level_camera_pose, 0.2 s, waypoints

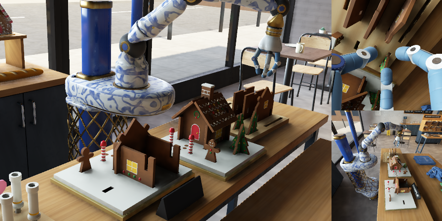R 405 350 1505, -7 100 6, 75 9 -65, 30, tips 0 -23 146, 20 11 146, -20 11 147. Base. Camera 573, 2 33 94, 100 -6 0
R601587626493600506575509435030t500500500i500500500m500500500 B500500500

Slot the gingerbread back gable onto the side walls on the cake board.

R608593633493600506576509435030m499500500
